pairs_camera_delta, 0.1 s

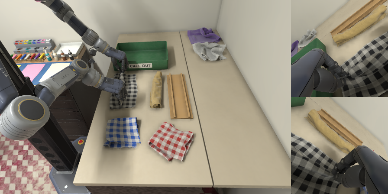R -118 -1 861, 19 66 73, 98 -18 -10, 0, tips 14 41 125, 24 48 125, 5 51 125, -10 43 56, -22 42 51. L -129 -151 1014, 19 74 64, -98 11 17, 1, tips 13 -35 126, 23 -50 126, 5 -53 126, -10 -43 56, -22 -42 51. Base. Camera 641, -7 -72 -70

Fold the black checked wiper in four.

R: position x=+4 y=+3 z=+3 rotation rx=+0.0 ry=+0.5 rz=-0.5 thumb thumb_x=+3 thumb_y=+20 thumb_z=-8 index index_x=-3 index_y=-8 index_z=-3 middle middle_x=+0 middle_y=-8 middle_z=-4 ring ring_x=+0 ring_y=-1 ring_z=+0 little little_x=+1 little_y=-1 little_z=+0 | L: position x=+4 y=+4 z=+3 rotation rx=+0.0 ry=+0.6 rz=-0.7 grip=-1 thumb thumb_x=+4 thumb_y=-25 thumb_z=-9 index index_x=-2 index_y=+8 index_z=-4 middle middle_x=+0 middle_y=+11 middle_z=-6 ring ring_x=+0 ring_y=+0 ring_z=+0 little little_x=+0 little_y=+0 little_z=+0
